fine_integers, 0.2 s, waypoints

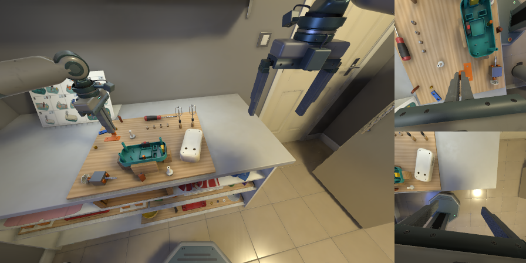R 451 -224 1194, 0 0 -100, 0 -100 0, 128. L 559 374 1021, 1 0 -100, -99 -11 -1, 6. Base. Camera 138 1 1407, 73 0 -69, 0 -100 0
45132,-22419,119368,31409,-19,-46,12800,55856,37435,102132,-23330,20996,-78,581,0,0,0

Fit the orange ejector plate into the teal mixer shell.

45138,-22384,119372,31415,-18,-23,12800,53480,35488,104196,-27738,14805,47,0,0,2,2
